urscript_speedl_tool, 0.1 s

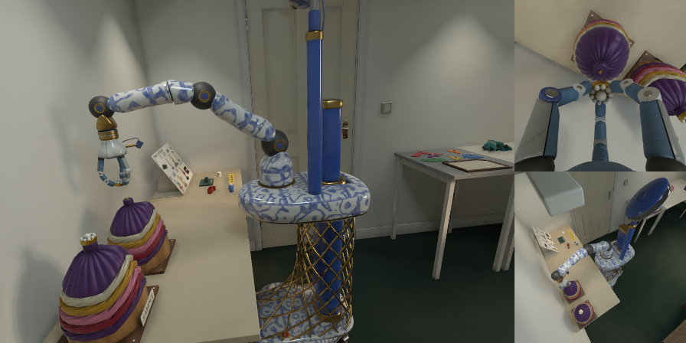R -504 283 884, 0 100 0, 10 0 -100, 32, tips 0 -23 146, 22 12 146, -20 12 146. Base. Camera 610, -2 30 95, 100 7 0

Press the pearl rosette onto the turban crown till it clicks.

speedl(in_tool([-0.010, 0.007, 0.010, 0.00, 0.00, 0.00]), a=5)
rq_move(225)
set_thumb([0.000, 0.000, 0.000])
set_index([0.000, 0.000, 0.000])
set_middle([0.000, 0.000, 0.000])
set_base([0.000, 0.000, 0.00])
